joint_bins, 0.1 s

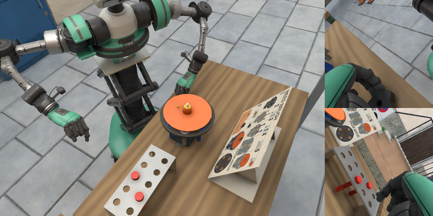R joints 85 107 -78 120 110 -31 -45, 475 -397 252, 48 -7 -87, 68 66 32, 27, tips 15 18 124, 15 76 125, 7 44 74, -10 40 66, -21 39 60. L joints 6 73 -26 127 88 -52 -49, 322 183 20, 0 -2 -100, -16 99 -2, 44, tips 15 -16 125, 24 -76 126, 6 -76 126, -10 -40 66, -22 -39 59. Torso joints 243. Base. Camera 1066 -374 966, -57 32 -76, 54 84 -5

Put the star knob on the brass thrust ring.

128 128 128 128 128 128 128 71 128 128 128 128 128 128 128 128 128 128 128 128 128 128 128 128 129 129 129 129 128 129 75 128 127 127 128 129 127 128 129 127 128 128 128 128 128 128 128 128 128 128
